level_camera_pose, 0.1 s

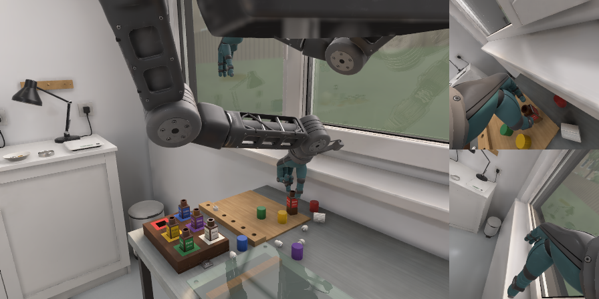R 6 11 1035, 0 100 0, -27 0 96, 96, tips 15 -12 123, 21 106 124, 4 106 125, -13 107 122. L 191 353 792, 0 100 0, 28 0 -96, 23, tips 15 -20 124, 15 -74 126, 6 -43 74, -10 -40 66. Camera 432, -1 27 96, 100 3 0
R501503509500600500473500596096t500500500i500500500m500500500r500500500 L548588448500600500528500404023t500500500i500500500m500500500r500500500

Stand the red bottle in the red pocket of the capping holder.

L548593448500600500528500404023r500499499
